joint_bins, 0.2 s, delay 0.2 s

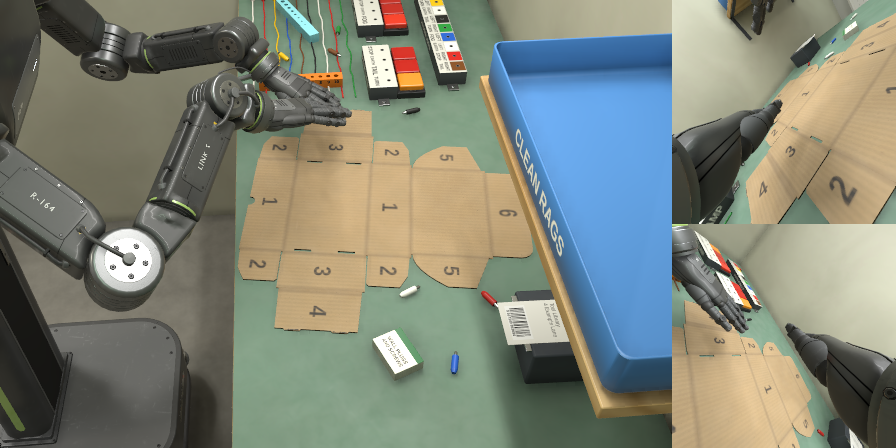R joints 53 32 -62 113 25 -69 41, 547 -28 1018, 29 4 -96, 84 47 27, 22, tips 47 87 63, 22 118 85, 4 125 90, -15 122 82, -33 101 74. L joints 15 24 -18 105 36 -58 -9, 551 149 912, 22 -13 -97, -83 50 -26, 25, tips 47 -87 63, 22 -119 83, 4 -129 86, -15 -121 82, -33 -103 72. Torso joints 789. Base. Camera 521 -998 1835, 6 69 -72, 100 -9 0

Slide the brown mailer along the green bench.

93 111 154 125 103 127 115 72 128 128 128 128 128 128 128 127 129 128 128 128 128 128 128 128 128 128 128 128 128 128 79 128 128 128 128 128 128 128 128 128 128 128 128 128 128 128 128 128 128 128
